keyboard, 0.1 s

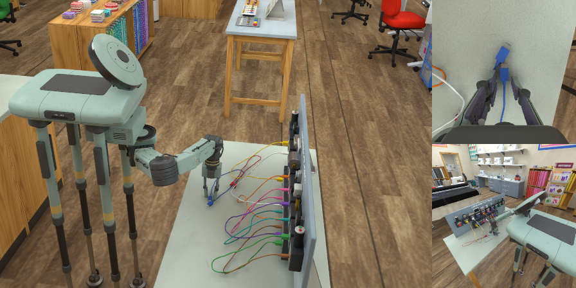R 20 1238 1628, -1 99 -14, -100 0 9, 29. Base. Camera 1259, 2 52 86, 100 -3 0

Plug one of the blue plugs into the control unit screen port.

> x29
